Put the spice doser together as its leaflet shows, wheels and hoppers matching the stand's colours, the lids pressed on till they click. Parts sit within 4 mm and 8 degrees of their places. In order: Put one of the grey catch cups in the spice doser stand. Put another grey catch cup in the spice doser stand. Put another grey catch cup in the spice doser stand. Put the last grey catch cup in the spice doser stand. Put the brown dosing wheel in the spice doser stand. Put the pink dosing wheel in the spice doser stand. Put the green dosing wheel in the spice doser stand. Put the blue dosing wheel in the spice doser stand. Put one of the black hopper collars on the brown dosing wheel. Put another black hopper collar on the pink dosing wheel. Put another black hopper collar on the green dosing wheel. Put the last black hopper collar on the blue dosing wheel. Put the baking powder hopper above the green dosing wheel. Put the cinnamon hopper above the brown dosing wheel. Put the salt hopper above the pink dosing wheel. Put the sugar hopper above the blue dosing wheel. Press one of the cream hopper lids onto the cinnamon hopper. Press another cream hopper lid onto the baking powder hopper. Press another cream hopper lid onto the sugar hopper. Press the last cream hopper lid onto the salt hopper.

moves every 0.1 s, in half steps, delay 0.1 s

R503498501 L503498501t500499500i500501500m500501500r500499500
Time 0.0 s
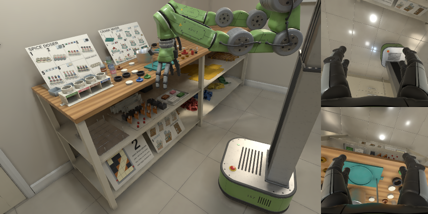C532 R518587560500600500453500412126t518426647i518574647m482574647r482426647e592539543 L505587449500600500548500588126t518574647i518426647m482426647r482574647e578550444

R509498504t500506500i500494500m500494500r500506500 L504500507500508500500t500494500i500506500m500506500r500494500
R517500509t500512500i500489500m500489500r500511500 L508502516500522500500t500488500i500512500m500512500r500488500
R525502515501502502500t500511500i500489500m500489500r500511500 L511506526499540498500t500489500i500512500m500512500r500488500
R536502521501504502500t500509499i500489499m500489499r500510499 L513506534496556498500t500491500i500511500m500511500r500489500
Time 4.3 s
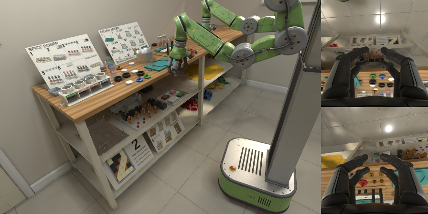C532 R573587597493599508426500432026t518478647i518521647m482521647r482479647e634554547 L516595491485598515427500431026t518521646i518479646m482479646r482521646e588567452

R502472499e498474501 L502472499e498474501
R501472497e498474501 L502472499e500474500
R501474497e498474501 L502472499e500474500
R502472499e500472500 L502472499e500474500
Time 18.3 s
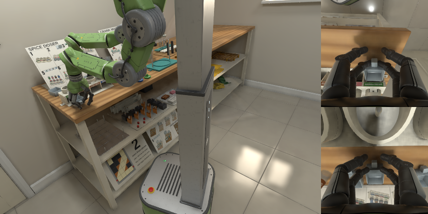C532 R372612523493599507434500425026t518478647i518521647m482521647r482479647e453542509 L391613456484598514434500425029t518522647i518477647m482487645r482514645e470558411

R504520500 L467498534
R504510500 L452496545
L447498548
L452500545501500502500
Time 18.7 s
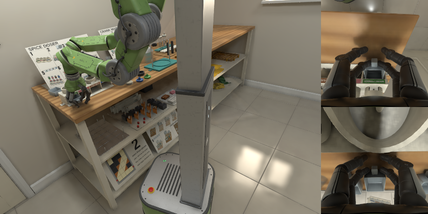C532 R372616523493599507434500425026t518478647i518521647m482521647r482479647e453543509 L385614462484598514434500425029t518522647i518477647m482487645r482514645e462558415

L463502536502500503500
L482500520
hold
hold
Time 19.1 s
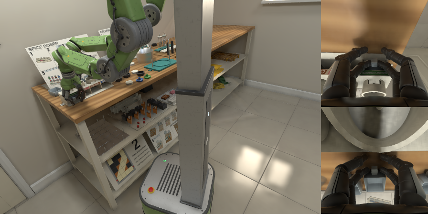C532 R372617523492599507434500425026t518478647i518521647m482521647r482479647e453543509 L376614469483598514434500425029t518522647i518477647m482487645r482514645e454557420

hold
R498500504500502500500
R494500506 L500500500
hold
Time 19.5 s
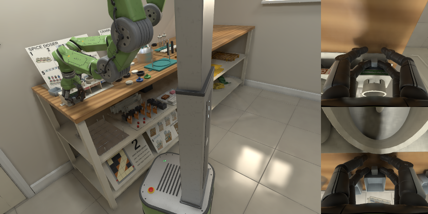C532 R372617523492599507434500425026t518478647i518521647m482521647r482479647e453543509 L377614469483597515434500425029t518522647i518477647m482487645r482514645e454557420

hold
hold
Lm500491499r500509499
Lm500493498r500507498
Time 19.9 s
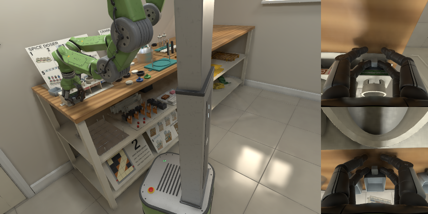C532 R371616523492599507433500425026t518478647i518521647m482521647r482479647e452542509 L376614469483597515434500425029t518522647i518477647m482487645r482514645e454557420

Lm500492498r500507498
Lm500490499r500508500
Lm500488501r500504501
Lm500488503r500501502
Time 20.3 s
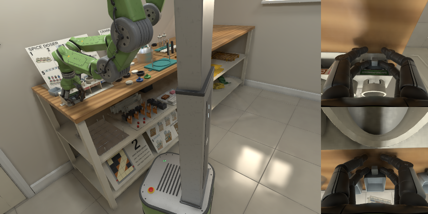C532 R371617523492599507433500425026t518478647i518521647m482521647r482479647e452543509 L376614469483597515434500425029t518522647i518477647m482478643r482522643e454557420

Lm500496503
L501498502m500505503
Lm500507502r500499500
Lm500508502
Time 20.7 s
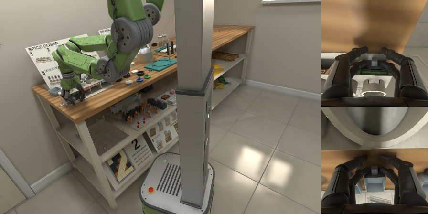C532 R371616523492599507433500425026t518478647i518521647m482521647r482479647e452542509 L376614469483597515434500425029t518522647i518477647m482474646r482523645e454557420

Lm500511500
Lm500511497
Rm500491500r500509500 Lm500508496
Rm500483494r500517494 Lm500498497r500499500
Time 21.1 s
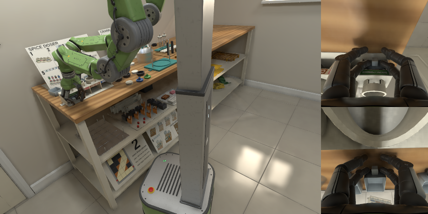C532 R371617523492599507433500425026t518478647i518521647m482521647r482479647e452542509 L376614469483597515434500425029t518522647i518477647m482485645r482522644e454557420

Rm500483494r500517494 Lm500492498
Rm500484493r500516493 Lr500498500
Rm500484493r500516493 Lm500489500
Lm500487502r500499501
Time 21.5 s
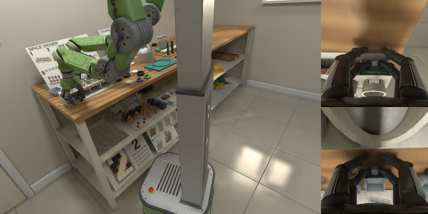C532 R371617523492599507433500425027t518478647i518521647m482514645r482487645e452542509 L376614469483597515434500425029t518522647i518477647m482481643r482521644e454557420

Lm500489504r500500501
Lm500496503r500501501
Lm500504503r500501500
Lm500508502r500501499
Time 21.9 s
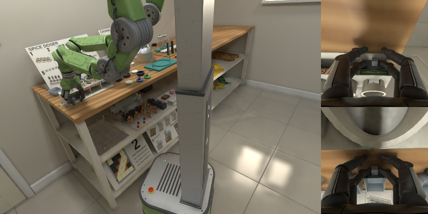C532 R371616523492599507433500425027t518478647i518521647m482514645r482487645e452542509 L376614469483597515434500425029t518522647i518477647m482473645r482521645e454557420

L501500502500500500500m500509501
Lm500512498
Lm500510496
R502494499 L502498499m500504496
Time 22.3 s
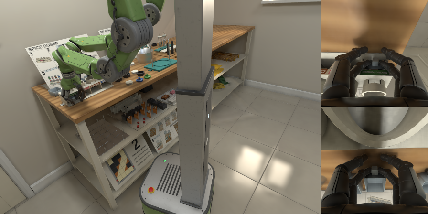C532 R371617523492599507433500425027t518478647i518521647m482514645r482487645e452542509 L376614469483597515433500425029t518522647i518477647m482483646r482522644e454557420

R502476499 L505490497m500496498
R502454499 L509482492m500492498
R503424498 L514472485500498500500m500489500
R510402494 L515464479m500494502r500500501
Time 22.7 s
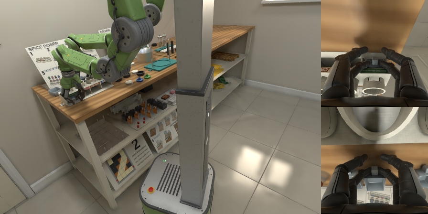C532 R371611523492599507433500425027t518478647i518521647m482514645r482487645e453542509 L377612468483597515434500425029t518522647i518477647m482482642r482522644e454557420

R519384484 L512458469500498500500m500499503r500500502
R532386472500502500500 L507458461499496498500m500502503
R558420445 L498464454499494498500m500502502r500499501e502500492
R580464419502500499500 L492470451499494498500
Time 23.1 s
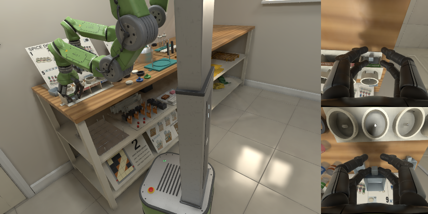C532 R376589519491599507433499426027t518478647i518521647m482514645r482487645e456539507 L379604462483597515436500423029t518522647i518477647m482478646r482522646e457555417

R591494403503500501500 L487474447499494498500
R591502399 L484478446500492500500
R593506398503500501500 L480482447500492500500
R595508401 L476484449497492499500
